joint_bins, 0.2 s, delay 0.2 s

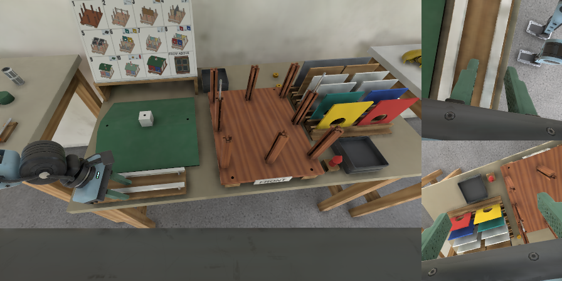R joints 21 129 30 97 133 -104 25, 380 -398 1249, 0 0 -100, 0 100 0, 110. L joints 117 71 -125 126 -95 41 -35, 359 253 796, 3 -42 -90, -99 -10 1, 34. Torso joints 415. Base. Head 0 56. Camera 181 0 1310, 57 0 -82, 0 -100 0

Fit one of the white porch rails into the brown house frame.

128 128 128 128 128 128 128 255 128 128 128 130 123 128 132 79 128 128 128 128 128 128
